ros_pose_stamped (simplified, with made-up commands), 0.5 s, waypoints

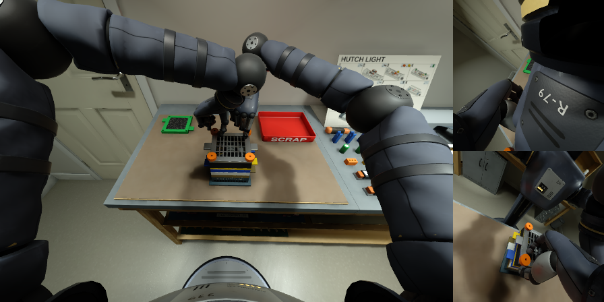R 499 -66 152, -1 0 -100, -96 27 1, 19, tips 16 23 124, 15 70 125, 7 44 67, -10 42 58, -22 40 53. L 503 36 153, 0 0 -100, -59 -81 0, 21, tips 14 -22 124, 15 -72 126, 6 -44 66, -10 -41 58, -22 -41 53. Base. Head 0 48. Camera 129 0 466, 67 0 -74, 0 -100 0
right_pose: {position: {x: 0.4993, y: -0.0657, z: 0.1523}, orientation: {x: 0.606, y: -0.795, z: -0.003, w: 0.001}}
right_gripper: {position: 0.0191}
right_thumb: {thumb_x: 0.0160, thumb_y: 0.0228, thumb_z: 0.1242}
right_index: {index_x: 0.0154, index_y: 0.0700, index_z: 0.1251}
right_middle: {middle_x: 0.0067, middle_y: 0.0437, middle_z: 0.0665}
right_ring: {ring_x: -0.0099, ring_y: 0.0418, ring_z: 0.0583}
right_little: {little_x: -0.0219, little_y: 0.0401, little_z: 0.0530}
left_pose: {position: {x: 0.5026, y: 0.0362, z: 0.1526}, orientation: {x: 0.951, y: -0.308, z: -0.001, w: 0.000}}
left_gripper: {position: 0.0207}
left_thumb: {thumb_x: 0.0141, thumb_y: -0.0223, thumb_z: 0.1239}
left_index: {index_x: 0.0152, index_y: -0.0717, index_z: 0.1255}
left_middle: {middle_x: 0.0063, middle_y: -0.0445, middle_z: 0.0659}
left_ring: {ring_x: -0.0099, ring_y: -0.0411, ring_z: 0.0582}
left_little: {little_x: -0.0220, little_y: -0.0412, little_z: 0.0525}
base: {forward: 0.0000, left: 0.0000, turn_left: 0.000}
head: {pan: -0.002, tilt: 0.837}

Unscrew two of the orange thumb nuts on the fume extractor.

right_pose: {position: {x: 0.4995, y: -0.0666, z: 0.1522}, orientation: {x: 0.464, y: -0.886, z: -0.003, w: 0.001}}
right_gripper: {position: 0.0212}
right_thumb: {thumb_x: 0.0155, thumb_y: 0.0219, thumb_z: 0.1242}
right_index: {index_x: 0.0153, index_y: 0.0725, index_z: 0.1251}
right_middle: {middle_x: 0.0057, middle_y: 0.0437, middle_z: 0.0741}
right_ring: {ring_x: -0.0100, ring_y: 0.0394, ring_z: 0.0643}
right_little: {little_x: -0.0208, little_y: 0.0386, little_z: 0.0589}
left_pose: {position: {x: 0.5029, y: 0.0364, z: 0.1525}, orientation: {x: 0.884, y: -0.467, z: -0.001, w: 0.000}}
left_gripper: {position: 0.0213}
left_thumb: {thumb_x: 0.0150, thumb_y: -0.0213, thumb_z: 0.1239}
left_index: {index_x: 0.0152, index_y: -0.0732, index_z: 0.1256}
left_middle: {middle_x: 0.0063, middle_y: -0.0431, middle_z: 0.0743}
left_ring: {ring_x: -0.0099, ring_y: -0.0399, ring_z: 0.0660}
left_little: {little_x: -0.0208, little_y: -0.0390, little_z: 0.0591}
